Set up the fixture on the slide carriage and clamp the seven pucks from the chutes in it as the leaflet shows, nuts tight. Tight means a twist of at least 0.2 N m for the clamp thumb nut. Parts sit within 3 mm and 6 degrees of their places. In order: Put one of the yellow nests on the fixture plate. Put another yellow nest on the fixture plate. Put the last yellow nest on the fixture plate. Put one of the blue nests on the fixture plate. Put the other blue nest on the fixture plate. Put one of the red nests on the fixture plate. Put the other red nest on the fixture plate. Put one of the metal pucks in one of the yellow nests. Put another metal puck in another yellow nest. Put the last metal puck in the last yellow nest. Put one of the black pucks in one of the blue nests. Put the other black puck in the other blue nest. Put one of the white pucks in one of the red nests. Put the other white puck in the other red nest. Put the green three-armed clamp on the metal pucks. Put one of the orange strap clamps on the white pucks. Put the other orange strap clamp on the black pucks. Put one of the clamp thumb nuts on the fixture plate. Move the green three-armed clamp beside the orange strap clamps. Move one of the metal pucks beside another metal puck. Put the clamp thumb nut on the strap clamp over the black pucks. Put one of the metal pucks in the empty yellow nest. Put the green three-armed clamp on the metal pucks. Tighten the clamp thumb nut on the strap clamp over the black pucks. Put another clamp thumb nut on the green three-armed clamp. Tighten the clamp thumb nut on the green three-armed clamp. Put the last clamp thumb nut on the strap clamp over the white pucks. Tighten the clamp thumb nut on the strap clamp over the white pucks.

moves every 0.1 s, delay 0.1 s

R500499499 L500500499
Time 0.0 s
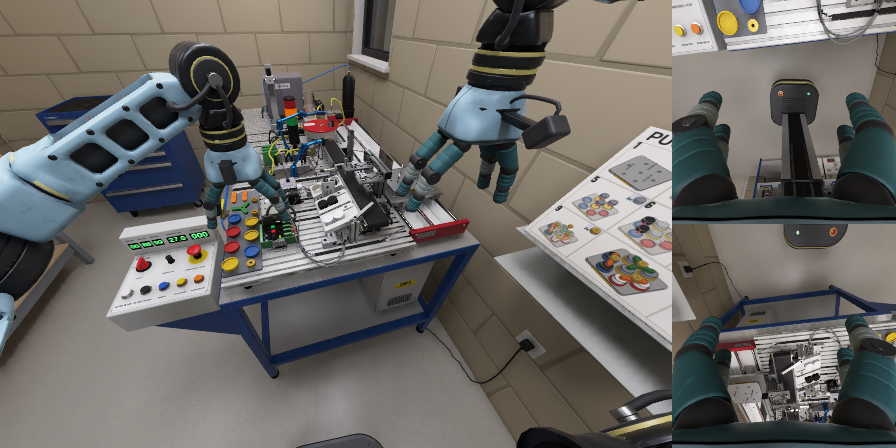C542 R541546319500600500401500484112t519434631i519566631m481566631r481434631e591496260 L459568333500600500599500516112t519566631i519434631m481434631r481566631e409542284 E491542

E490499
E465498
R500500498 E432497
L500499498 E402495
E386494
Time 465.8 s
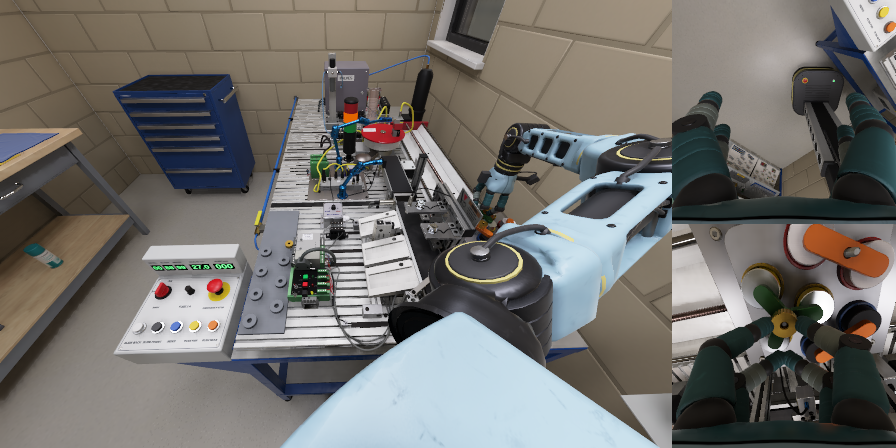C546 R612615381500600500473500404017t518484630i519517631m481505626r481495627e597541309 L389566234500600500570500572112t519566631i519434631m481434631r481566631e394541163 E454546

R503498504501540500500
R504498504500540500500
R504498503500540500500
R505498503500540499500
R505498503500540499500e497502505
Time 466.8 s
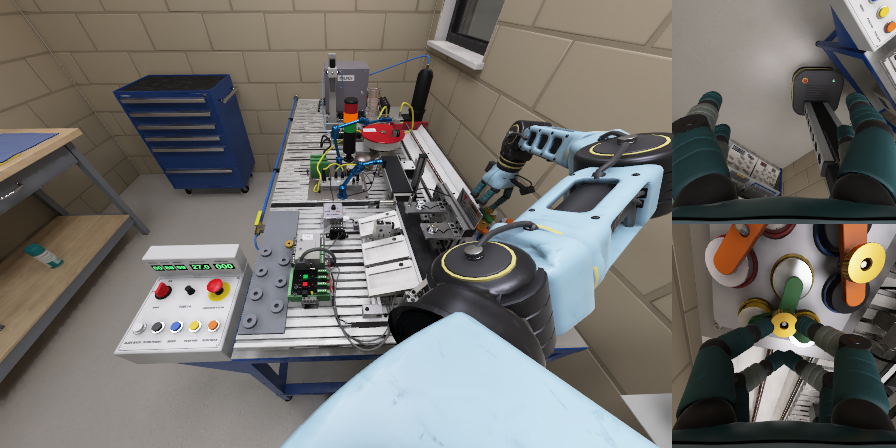C546 R616615384500600500403500478017t517484630i519517631m481505626r481495627e594542313 L389566233500600500569500572112t519566631i519434631m481434631r481566631e394541163 E454546

hold
hold
Rt501528485i499457470
hold
Rt500522490i499465480m500478486r500522486
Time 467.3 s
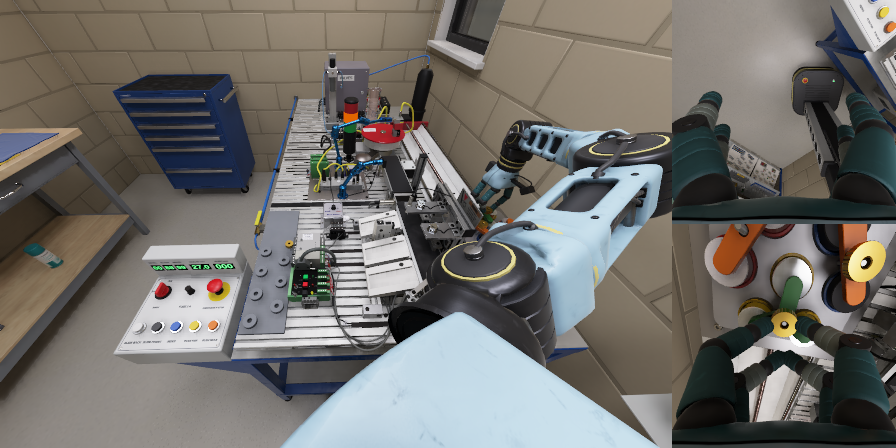C546 R616615384499600500404499473017t518484630i519517631m481505627r481495627e594542313 L389566233500600500570500572112t519566631i519434631m481434631r481566631e394541163 E454546

R500498498t500508497i500487495m500492496r500508496
R500497498t500499500i500501500m500501500r500499500
R500496498t500497500i500503500m500503500r500497500
R500494498t500495500i500505500m500505500r500495500
R500486498t500494500i500505500m500511502r500489502
R499476497t500494500i500505500m500513503r500487503
R496461495501497500500m500513503r500487503
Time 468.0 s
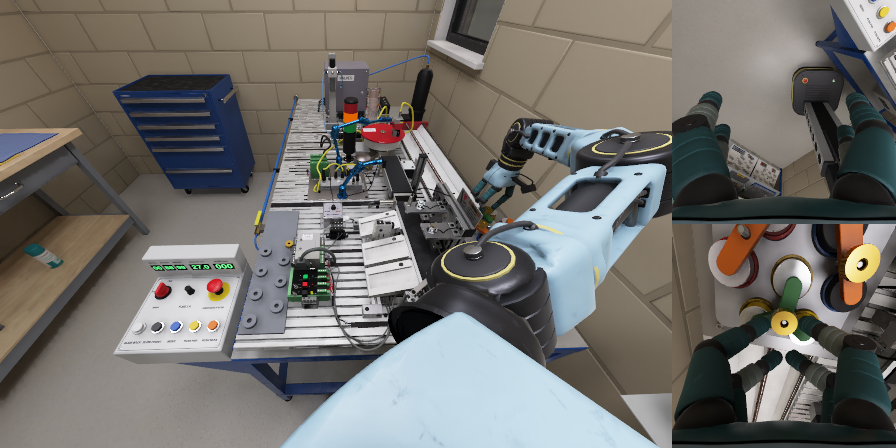C546 R616613384500600500404500473030t518477631i519523631m481513628r481487628e595541313 L389566233500600500569500572112t519566631i519434631m481434631r481566631e394541163 E454546

R492449491500493499500m500509502r500491502
R487441485500489500500m500506501r500494501
R480439481500485500500m500504501e506477475
R468445479500482500500t500500501
R456456478500481500500
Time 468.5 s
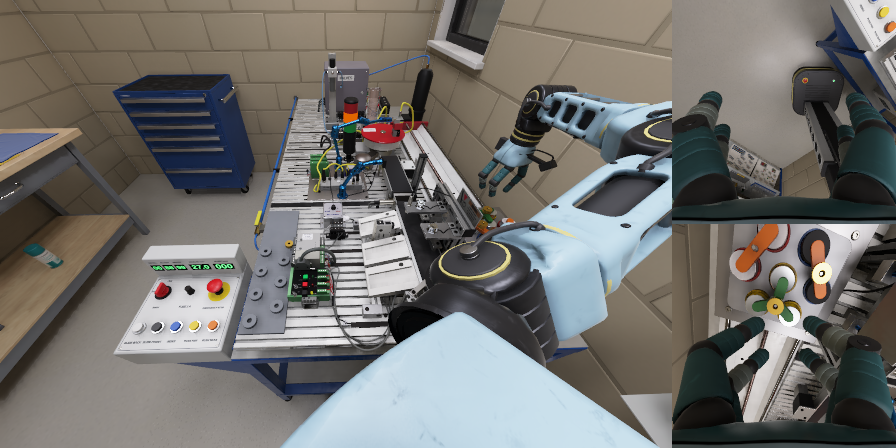C546 R611591380501600501408501460035t518474631i519526631m481524631r481476631e597531303 L389567234500600500569500572112t519566631i519434631m481434631r481566631e394541163 E454546

R445471479500481501500
R438485481499481501500
R433496483499482501500
R432502484499483501500e500499497
R431506486499483501500e500502503
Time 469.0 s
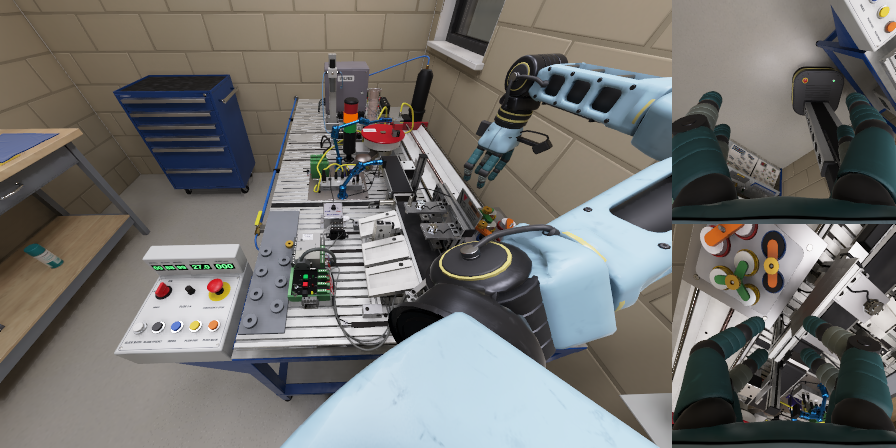C546 R587582373501600501422502437035t518474631i519526631m481525631r481475631e598526296 L389567234500600500570500572112t519566631i519434631m481434631r481566631e394541163 E454546

R431509488499482501500e499505509
R431511490499482502500
R431514491499483502500
R431515492500483502500
R431516493500483501500
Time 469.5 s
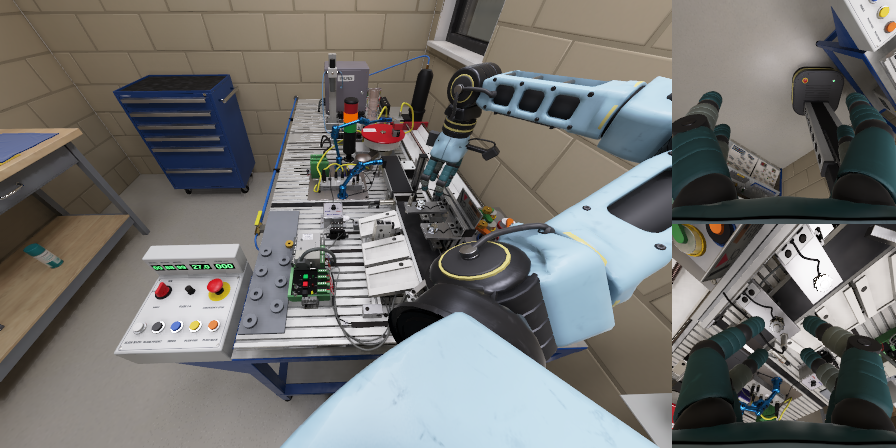C546 R558586368501600500440501420035t518474631i519526631m481525631r481475631e596528303 L389567234500600500570500572112t519566631i519434631m481434631r481566631e394541163 E454546

R431516494500483501500
R431516494500483501500
R431515493500483502500
R431515493500483502500
R431514493500483501500
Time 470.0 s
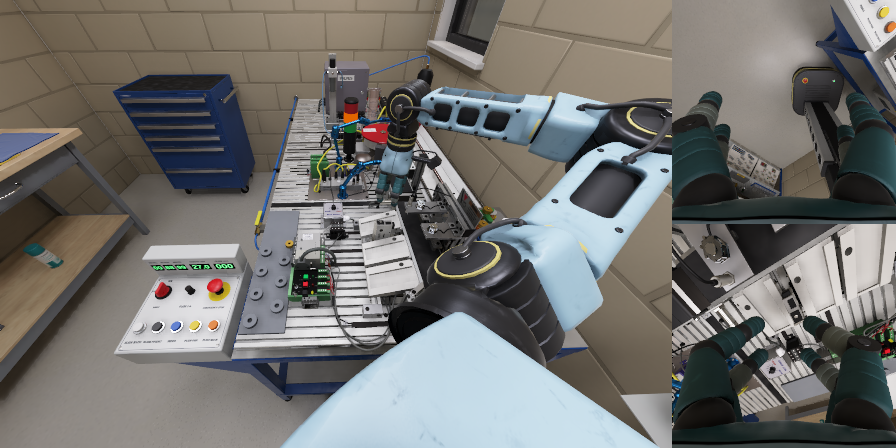C546 R529593366501600501462501408035t518474631i519526631m481525631r481475631e588539321 L389567233500600500570500572112t519566631i519434631m481434631r481566631e394541163 E454546

R431514493500483501500
R431513493500483501500e447571541
R431512494500484501500e438561534
R430511493500483501500e434542528
R430511492500483501500e437524522
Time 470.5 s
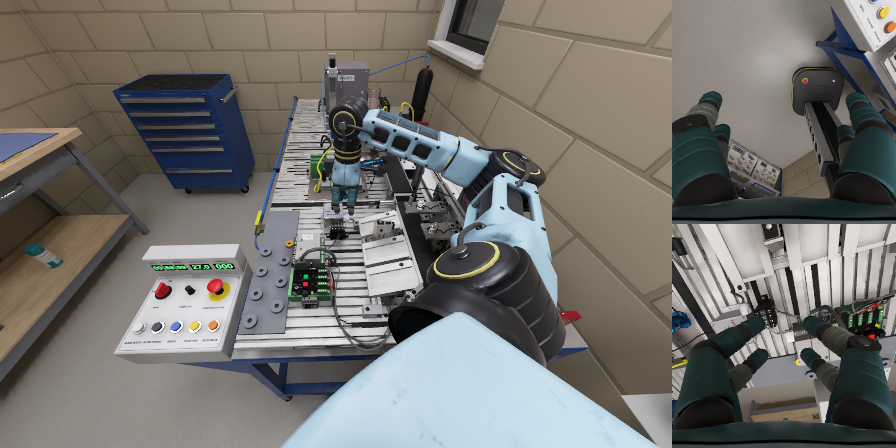C546 R501598364500600500485500401035t518475631i519526631m481525631r481475631e566565338 L389567233500600500570500572112t519566631i519434631m481434631r481566631e394541163 E454546

R430511492501483500500e439509518
R431511493501483500500e440501514
R433516494501482501500e441498510
R438522495501482501500
R450534496501486501500
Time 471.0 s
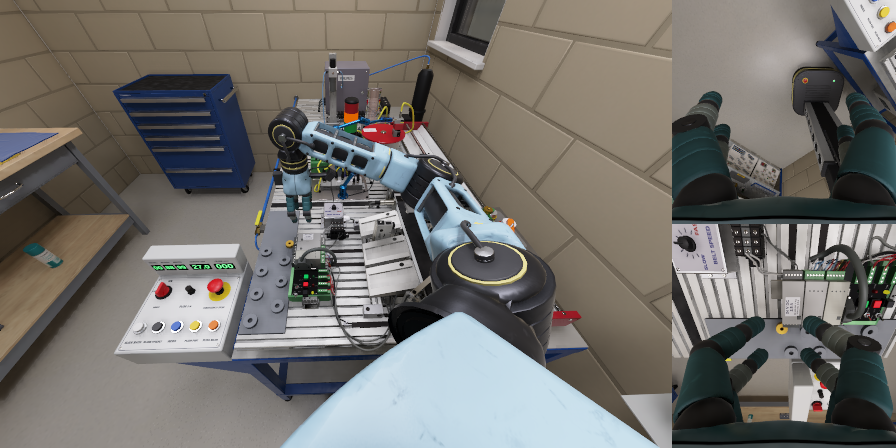C546 R472604361501600499511499401035t518475631i519526631m481525631r481475631e541568343 L389567233500600500570500572112t519566631i519434631m481434631r481566631e395541163 E454546

R464544496
R479544498501496501500
R491536499
R499523500
hold
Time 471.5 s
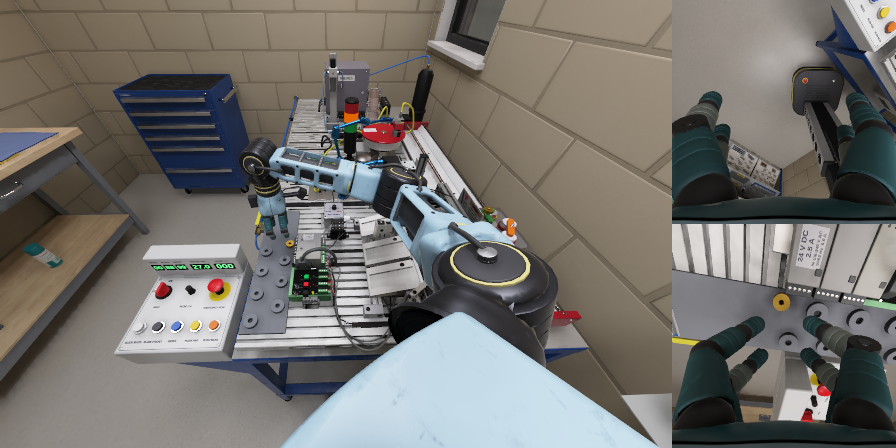C546 R459620360501600500521499402035t518475631i519526631m481525631r481475631e533573342 L390567233500600500570500572112t519566631i519434631m481434631r481566631e395541163 E454546

hold
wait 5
R501500500
hold
hold
hold
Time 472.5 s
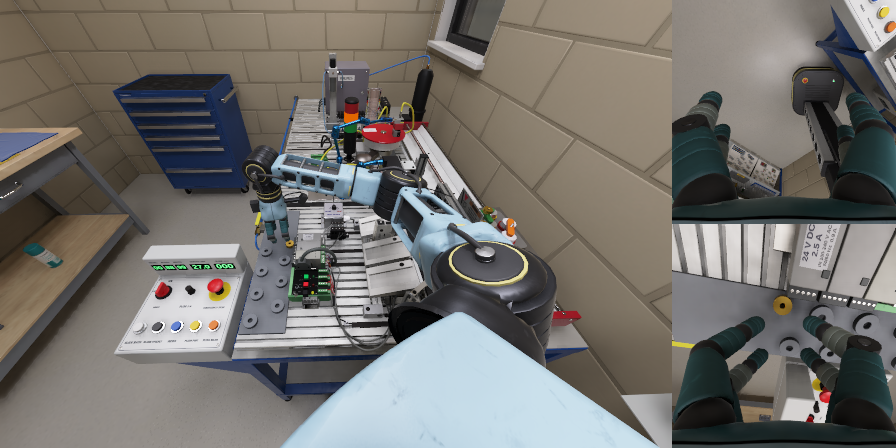C546 R459622361500600500521500402035t518475631i519526631m481525631r481475631e533573342 L389567233500600500570500572112t519566631i519434631m481434631r481566631e395541163 E454546

R502508500
R502517500
R501527501
R501532500
R501531500
R501525500
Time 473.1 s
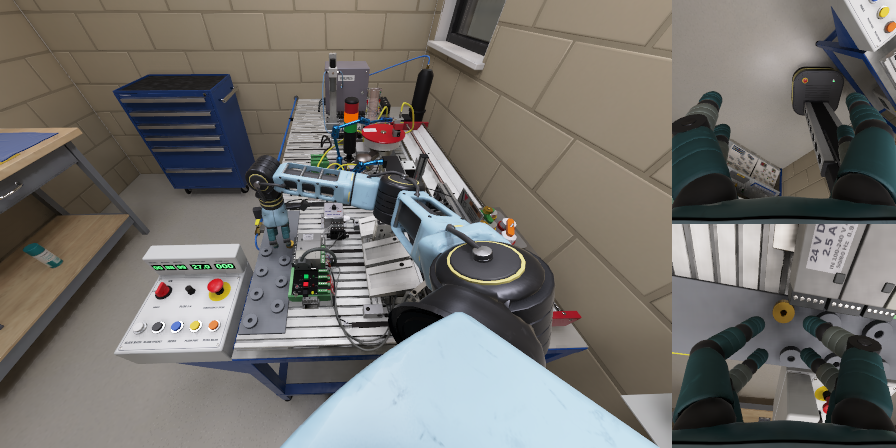C546 R459631361501600500521500402035t518475631i519526631m481525631r481475631e533577341 L389567233500600500569500572112t519566631i519434631m481434631r481566631e395541163 E454546

R501516500
hold
hold
Rt500507500i500493500m500494500r500505501
Rt500503499i500496499m500497499r500502500
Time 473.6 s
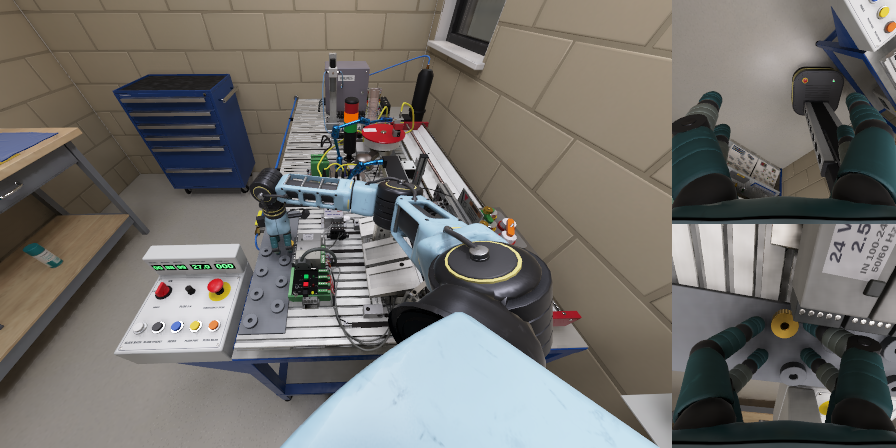C546 R459636361500600500521500402035t518475631i519525631m481525631r481475631e533578340 L389567233500600500570500572112t519566631i519434631m481434631r481566631e395541163 E454546

Rt500510497i500486496m500486496r500513497
Rt500506500i500495500m500495500r500505500
Rt500503501
Rt500497501i500503501m500499502r500502502
Rt500502499i500498499m500500501r500501500
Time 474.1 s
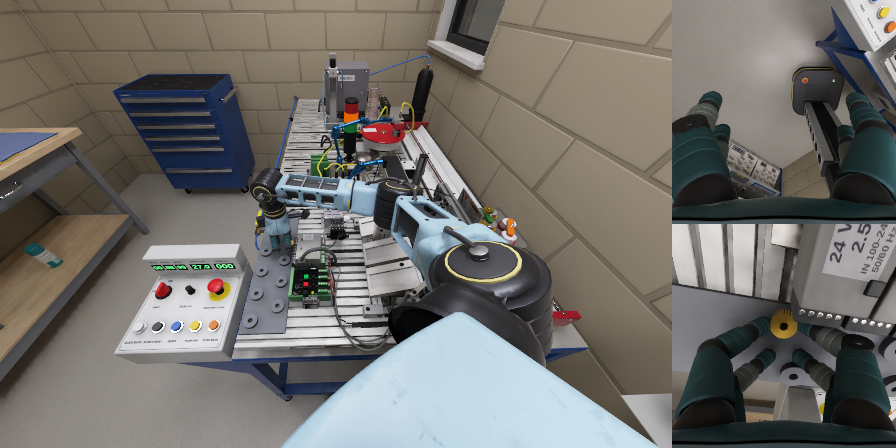C546 R459636361500600500521500402022t518481632i519519631m481517630r481483631e533578340 L389567233500600500570500572112t519566631i519434631m481434631r481566631e395541163 E454546

R501500499t500511496i500485494m500487495r500513495
Rt500520492i500473488m500477488r500524488
Rt500522490i500468483m500473484r500527484
Rt500520491i500469484m500481489r500519489
Rt500520491i500468484
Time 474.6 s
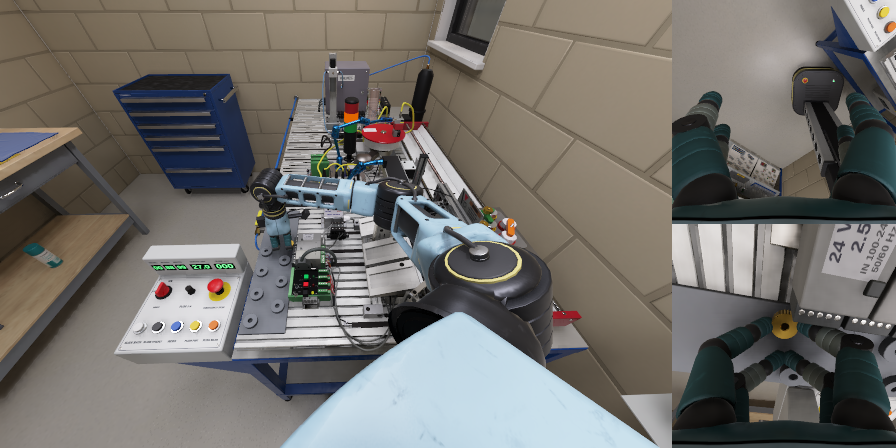C546 R459636361500600500521500402018t518484630i519518630m481505626r481495626e533578340 L389567233500600500570500572112t519566631i519434631m481434631r481566631e395541163 E454546

Ri500468483
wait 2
R501489499
R501478499
R501461499
R502448500
R508440500
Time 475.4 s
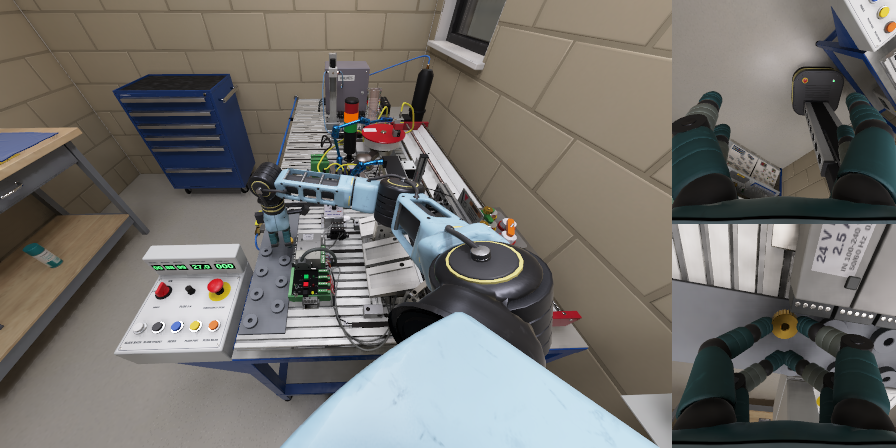C546 R459628361500600500521500402018t518484630i519518630m481505626r481495627e533575341 L389567233500600500570500572112t519566631i519434631m481434631r481566631e395541163 E454546

R515439500500499500500
R526446501500494500500
R535457502500487500500
R546469503500482500500
R553477504500478499500
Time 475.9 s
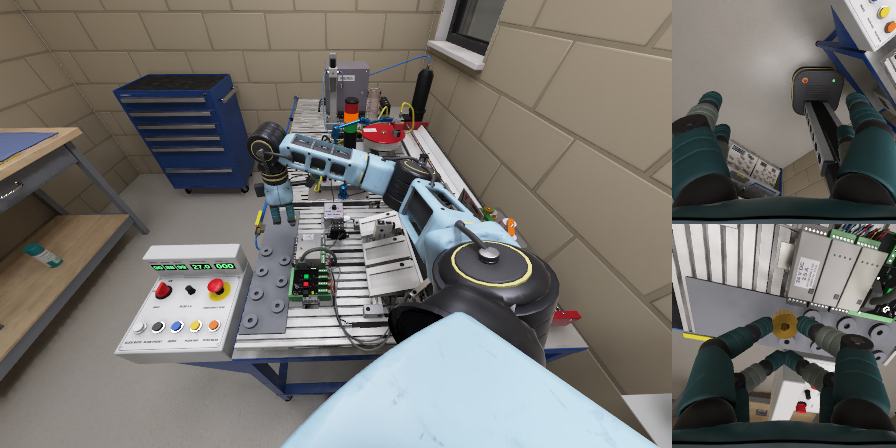C546 R468606362499600501529501404018t518484630i519518630m481505626r481495627e543567343 L389567233500600500570500572112t519566631i519434631m481434631r481566631e395541163 E454546

R560483504499477499500
R564486504499476499500
R566488504499476499500
R566488504500476499500
R566488503500477499500
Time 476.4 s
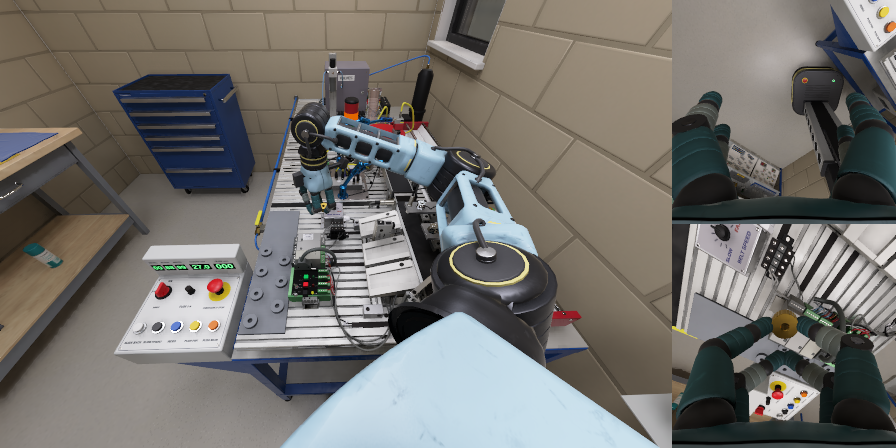C546 R493600364499600501559501419018t518484630i519518630m481505626r481495627e567560338 L389567233500600500569500572112t519566631i519434631m481434631r481566631e395541163 E454546

R566488503500477499500
R567487503499476499500
R566487504499476499500
R566486504500476499500
R565486504500477499500
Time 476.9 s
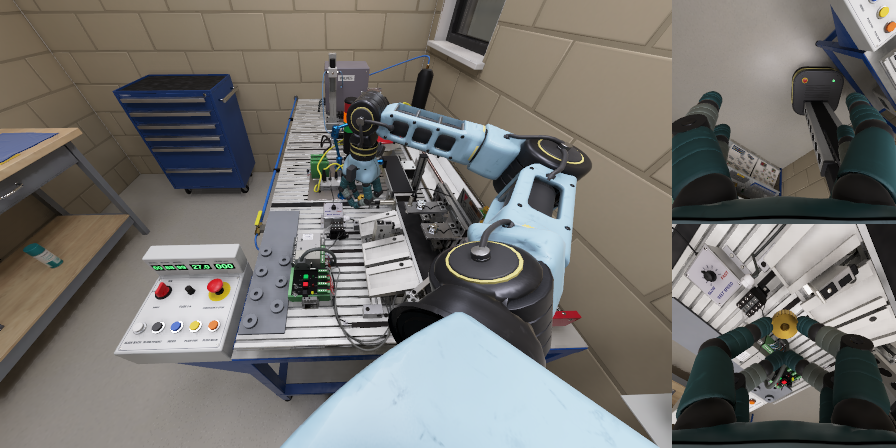C546 R520595366500600500583501444018t518484630i519518630m481505626r481495627e587547324 L389567233500600500569500572112t519566631i519434631m481434631r481566631e394541163 E454546

R565485503500477499500e528478461
R565485503500477499500e524484462
R565485503500476499500
R565485503500476499500
R564484502500476499500
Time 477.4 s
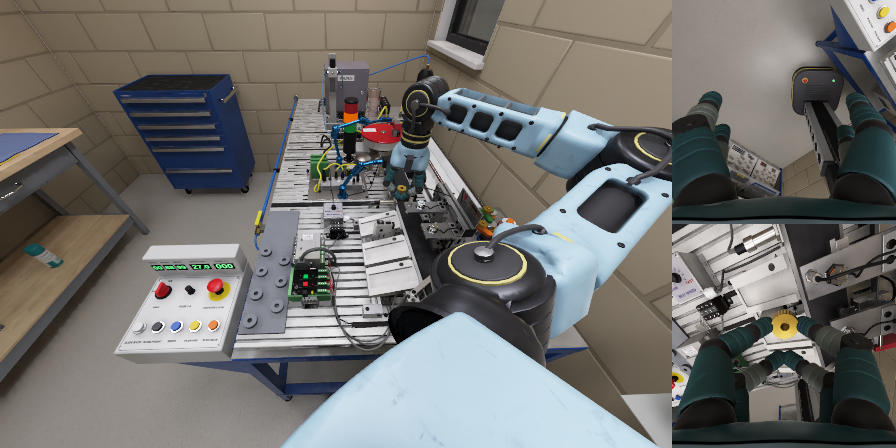C546 R547589368500600501597500475018t518484630i519518630m481505626r481495627e597539308 L389566233500600500569500572112t519566631i519434631m481434631r481566631e394541163 E454546

R564484502500477499500
R565486501500477499500
R565488500500477499500
R565490498500476499500e507501481
R565492496500476499500e507504481
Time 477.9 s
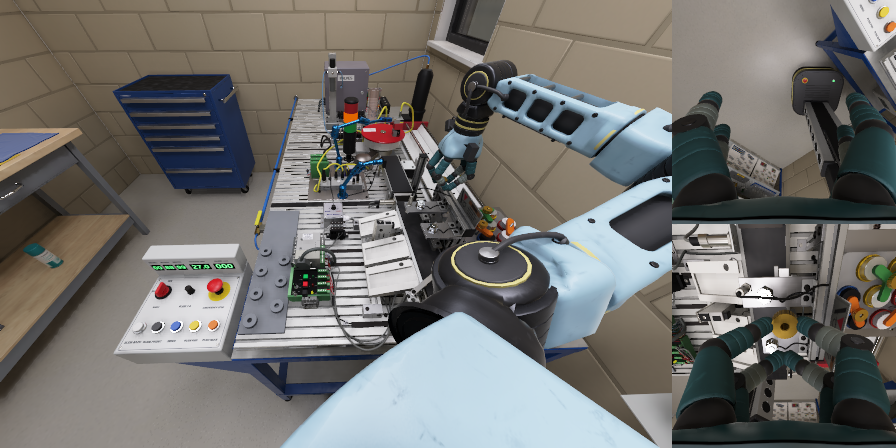C546 R574583369500600500600500509018t518484630i519518630m481505626r481495627e601537297 L389566233500600500569500572112t519566631i519434631m481434631r481566631e394541163 E454546

R565495494500476499500
R565498492500477499500
R563504492500476499500
R560510491500476499500
R557518492500476499500
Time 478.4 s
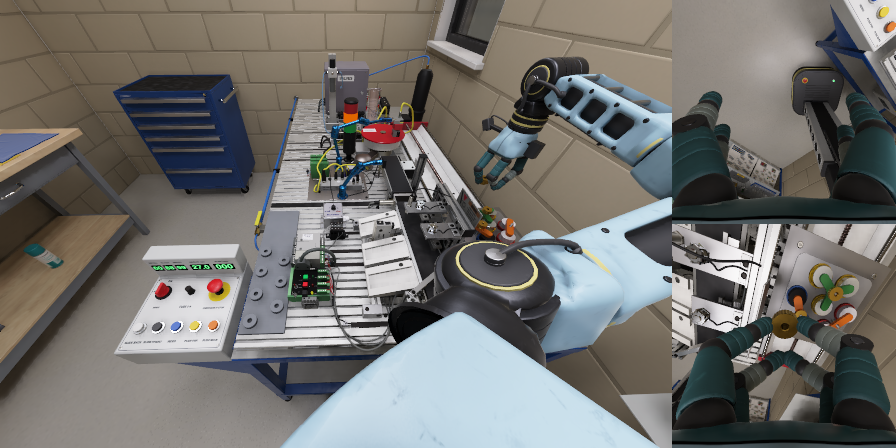C546 R601583367499600500590501543018t518484630i519518630m481505626r481495627e603539291 L389567234500600500570500572112t519566631i519434631m481434631r481566631e394541163 E454546

R554525492500477499500
R551534492501477499500
R548540491501477499500e503516499
R545543492501477499500e502518501
R540543493500478498500e501518505
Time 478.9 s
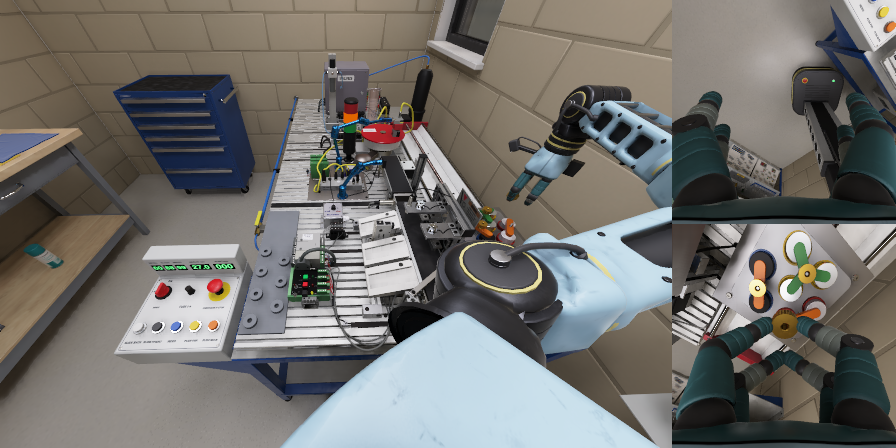C546 R624596364499600500571501570018t518484630i519518630m481505626r481495627e604544290 L389567234500600500569500572112t519566631i519434631m481434631r481566631e394541163 E454546

R528538495500484498500
R517531497
R507519498
R502509499
hold
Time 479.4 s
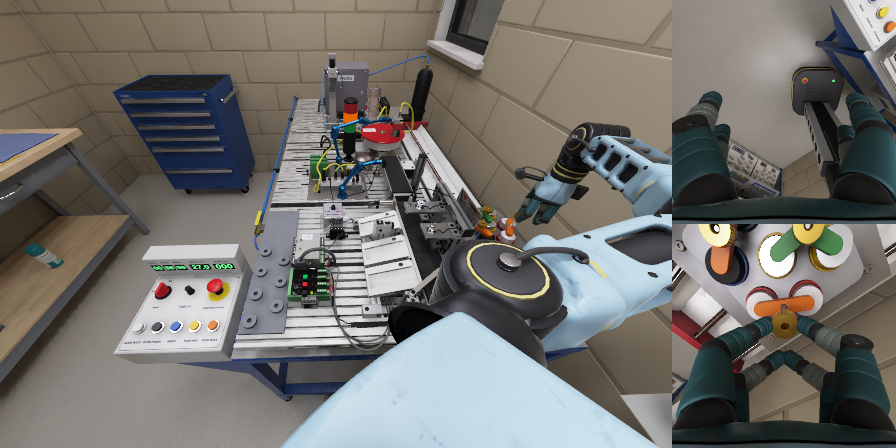C546 R633610362500600500558500581018t518484630i519518630m481505626r481495627e604549291 L389566234500600500569500572112t519566631i519434631m481434631r481566631e394541163 E454546

hold
R499499499
hold
R499500499500499500500
R498502500500498500500
R497504500500497500500
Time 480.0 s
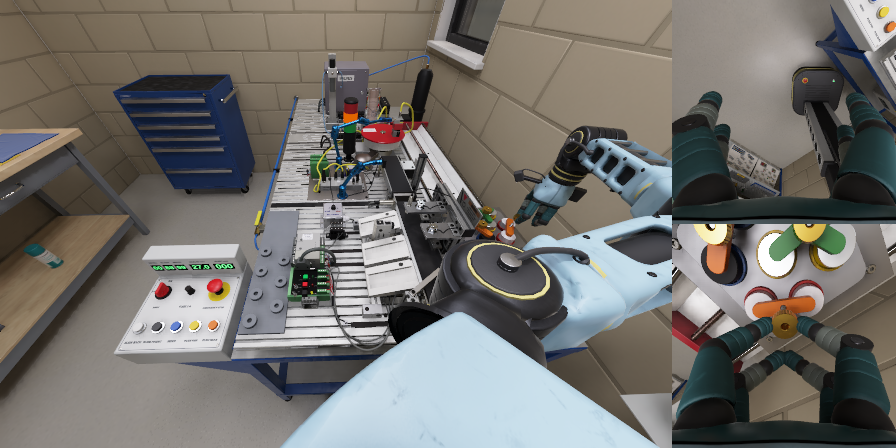C546 R633610362500600500558500582018t518484630i519518630m481505626r481495627e604549292 L389567234500600500570500572112t519566631i519434631m481434631r481566631e394541163 E454546

R497505500
R497506500
R498506499
R499506499
R500505499
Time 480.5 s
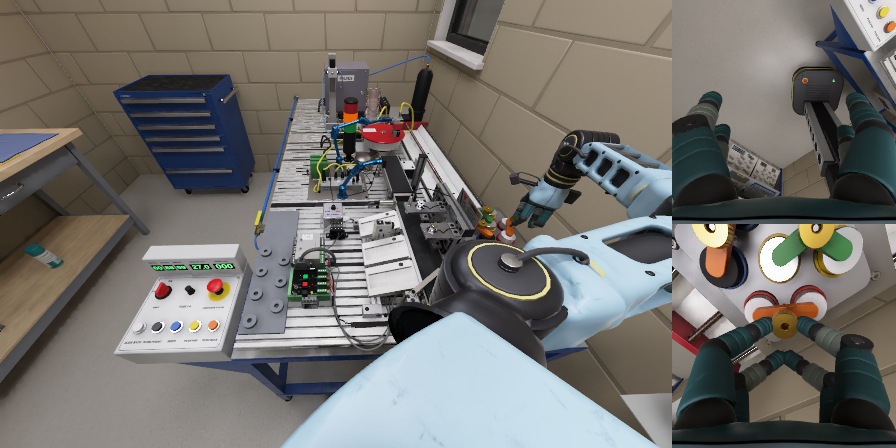C546 R632613363500600500556500583018t518484630i519518630m481505626r481495627e604549292 L389567234500600500570500572112t519566631i519434631m481434631r481566631e394541163 E454546

R500505499
R500506499
R500505499
Rt500519492i500467482
hold
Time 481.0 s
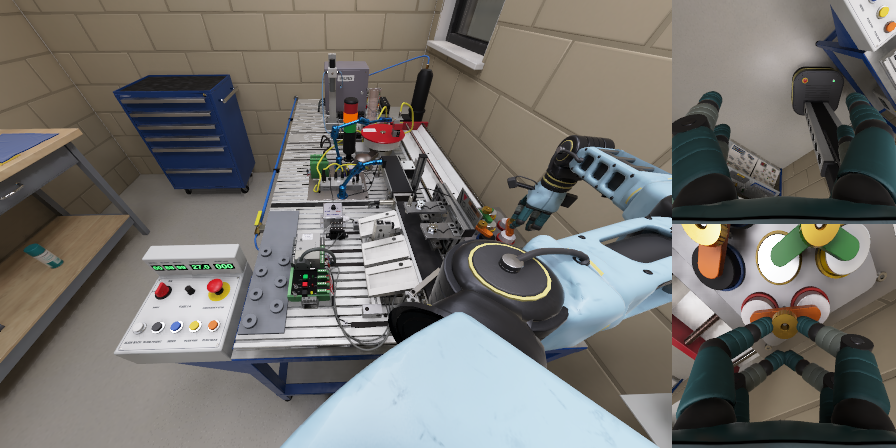C546 R632615363500600500556500583018t518484630i519518630m481505626r481495627e604550292 L389567234500600500569500572112t519566631i519434631m481434631r481566631e394541163 E454546

hold
R498501498500511500500
R497501496500524500500
R494501495500544500500
R492501494500559500500e501496491
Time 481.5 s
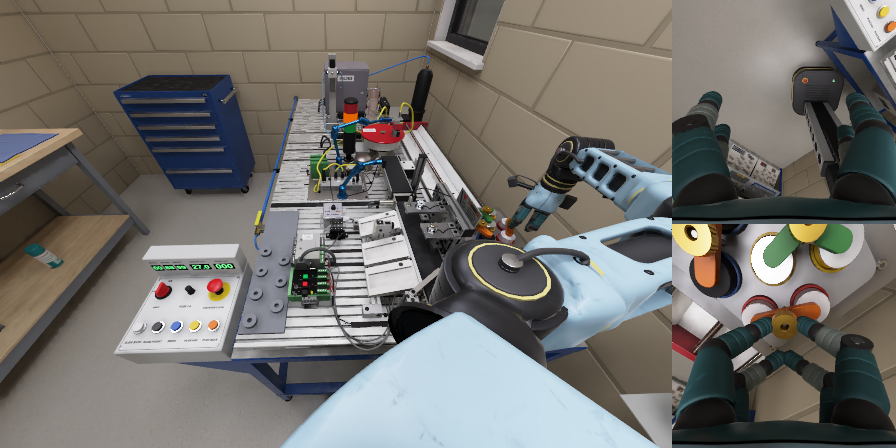C546 R631615362500600500574500568018t518484630i519518630m481505626r481495627e605549291 L389567234500600500569500572112t519566631i519434631m481434631r481566631e394541164 E454546

R489501495500570500500e501496492
R488501497500574501500e501498495
R488501500500575501500e500496498
R488501502500575501500e499494500
R489501505500576500500e499496504
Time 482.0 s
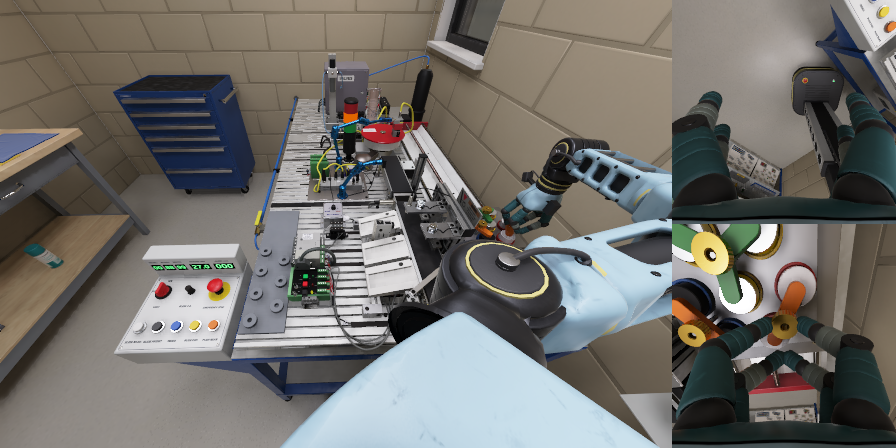C546 R627615361500600501596500471018t518484630i519518630m481505626r481495627e605547289 L389567234500600500570500572112t519566631i519434631m481434631r481566631e394541164 E454546

R490501507500576500500
R492501509500576501500
R495501510501575501500
R497501511501576501500e497497512
R500501511500576500500e496497513
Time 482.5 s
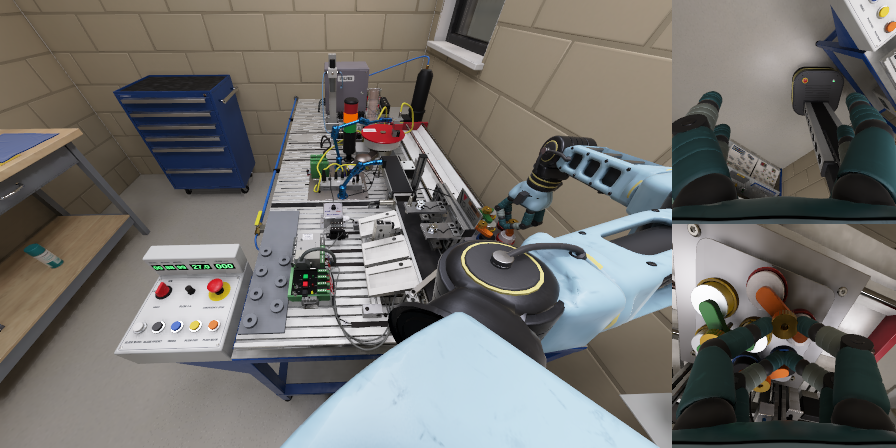C546 R624615365500600501517501401018t518484630i519518630m481505626r481495627e604545293 L389567234500600500570500572112t519566631i519434631m481434631r481566631e394541164 E454546

R502501511500576501500e496499514
R505501510500576501500e496499514
R507501509501576500500e496498513
R509501507500576500500e496500513
R510501505500575500500
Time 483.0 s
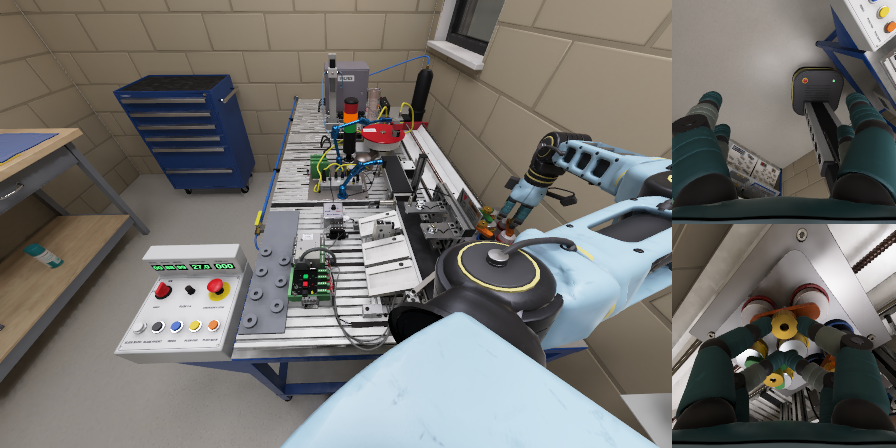C546 R626615369500600500420500440018t518484630i519517630m481505626r481495627e602544298 L389567234500600500570500572112t519566631i519434631m481434631r481566631e394541163 E454546

R511501502501575500500
R512501499501576500500
R512501497501576500500e498496503
R511501494500576500500e499497502
R509501492500576500500e500497499
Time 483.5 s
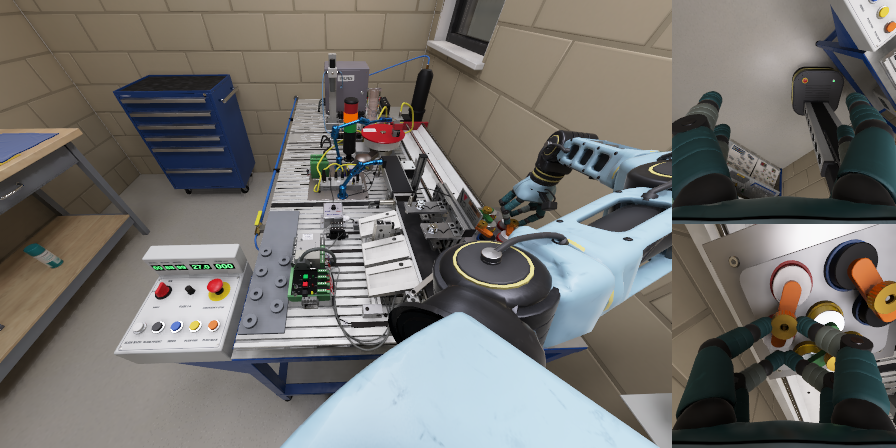C546 R631615369500600500410500544017t518484630i519517630m481505626r481495627e601543301 L389567234500600500570500572112t519566631i519434631m481434631r481566631e394541163 E454546

R508501490500576500500
R506501489501574500500
R503501490501562500500
R501501491500548500500t500515495i500475488m500487493r500514493
Rt500505499i500491497m500495498r500505498
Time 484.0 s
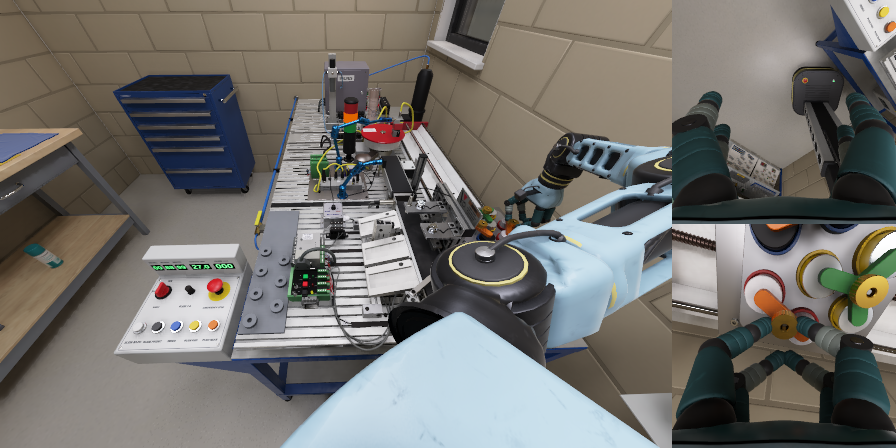C546 R633615366500600501485499599018t518484630i519517630m481505626r481495627e601539300 L389566234500600500569500572112t519566631i519434631m481434631r481566631e394541163 E454546

R500501497500509500500t500499500i500501500m500501500r500499500
R500500501500490500500t500497500i500503500m500503500r500497500
R500500504500474500500t500495500i500504500m500505500r500495500
R499500507500455500500e500509504
R497499508500440500500t500498500m500507501r500493501e501512504
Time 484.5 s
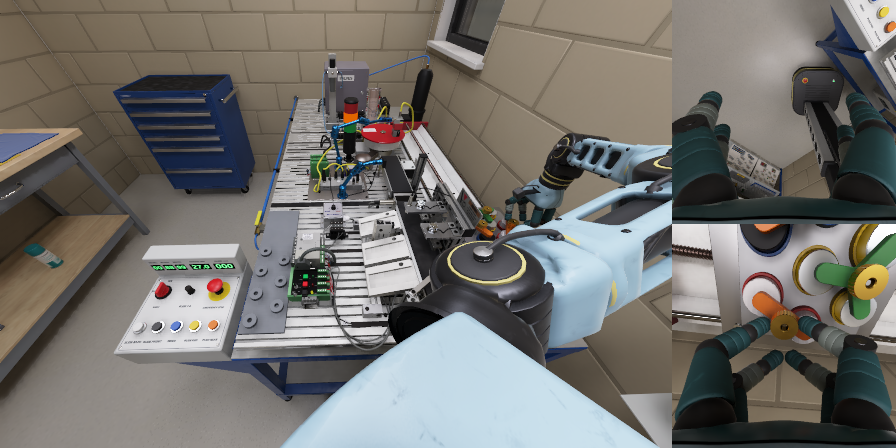C546 R633615367500600500469500595027t518479631i519522631m481510627r481490627e601540300 L389566234500600500570500572112t519566631i519434631m481434631r481566631e394541163 E454546

R494499508500430499500t500499500m500509502r500491502
R492499507500427499500m500509503r500490503
R490499506500425499500m500508503r500492503
R489499504500425500500t501499500e501505498
R489499501500425500500r500497501e503507496
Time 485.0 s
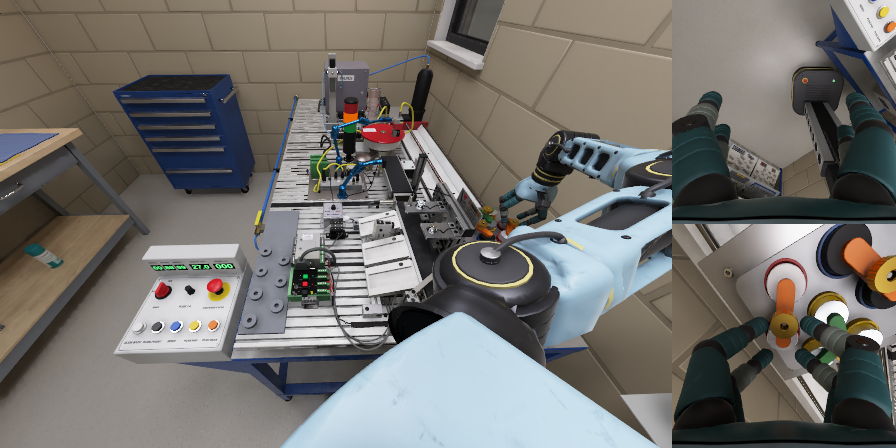C546 R630615370500600500402500521029t518478631i519523631m481521630r481479631e601543301 L389566234500600500570500572112t519566631i519434631m481434631r481566631e394541163 E454546

R489499498500425500500
R490499495500425500500m500502500
R490499493500425500500r500499500
R491499491500425500500e504501488
R493499490500425500500e504503486
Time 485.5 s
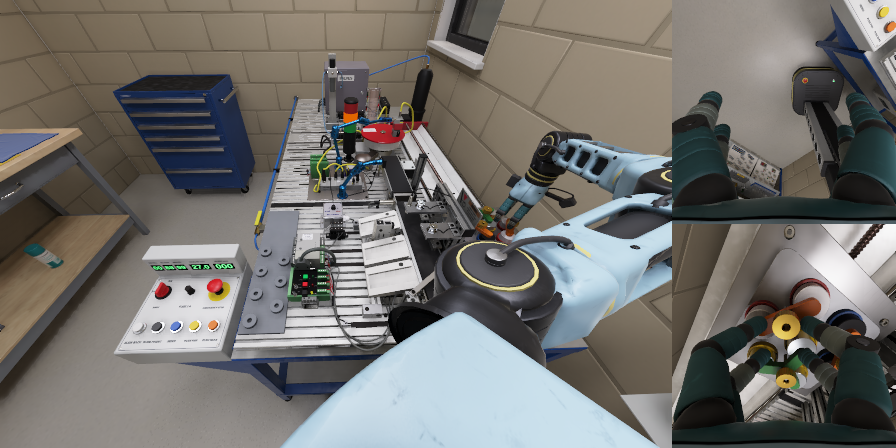C546 R625615368500600500437500422030t519477631i519523631m481523631r481478631e602544297 L389567234500600500569500572112t519566631i519434631m481434631r481566631e394541163 E454546

R495500489500425500500e504503486
R498500488500425500500e504504486
R500499487500425500500e504504486
R503499488500425500500e503504487
R505499489500425500500e503506490
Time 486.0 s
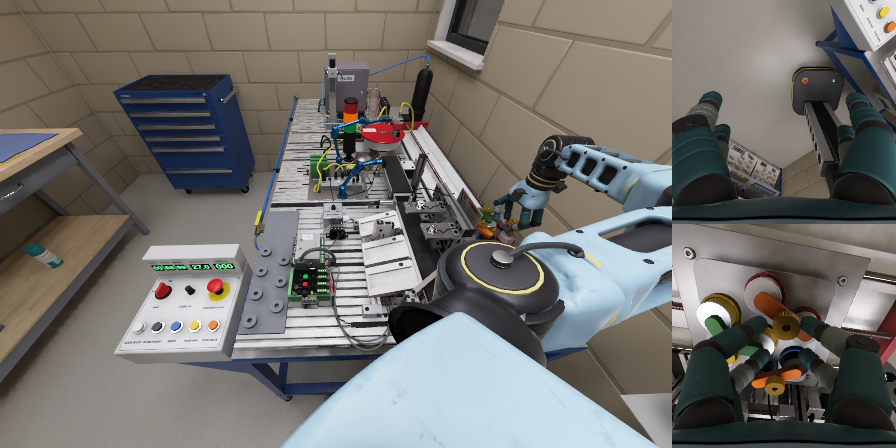C546 R625615364500600500541500409030t519477631i519523631m481523631r481477631e604546292 L389566234500600500569500572112t519566631i519434631m481434631r481566631e394541163 E454546

R507499490500425500500
R509500492500425500500
R511500493500424500500
R511500496500424499500e501506500
R511499499500425499500e500507501
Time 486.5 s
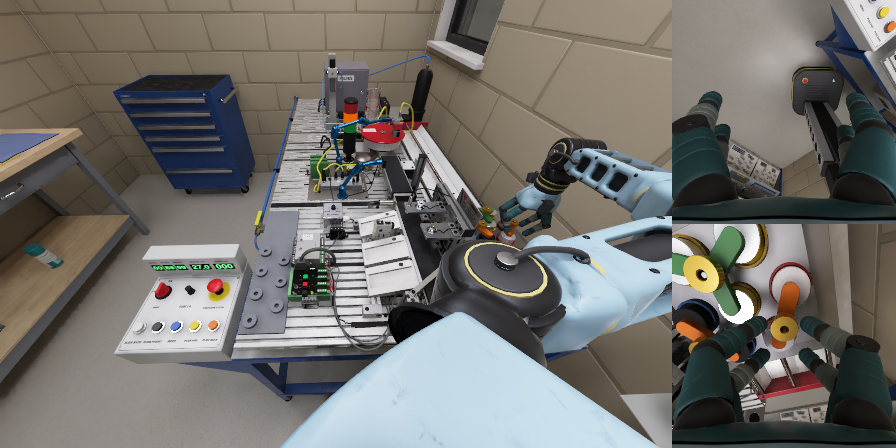C546 R628616361500600500600500495030t519477631i519523631m481523631r481477631e605548289 L389567234500600500570500572112t519566631i519434631m481434631r481566631e394541163 E454546

R511499501500425499500e500508505
R510499503500428500500t500504500i500496500m500496500r500505500e499507507
R507500504500441500500
R505500503500457500500t500504500
R502499502500475500500t500504500i500496500m500496500r500505500
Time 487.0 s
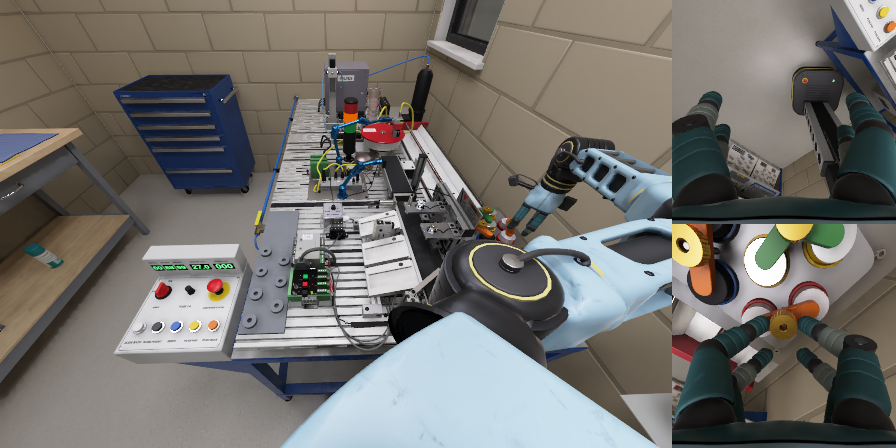C546 R632616363500600500563500578023t519480631i519520631m481520631r481481631e604550292 L389567234500600500569500572112t519566631i519434631m481434631r481566631e394541163 E454546

Rt500499500m500496500
Ri500499500m500496500
Rt500504499i500496499m500496499r500504499
Rt500513496i500483494m500486494r500515493
Rt500520492i500473487m500476488r500525487
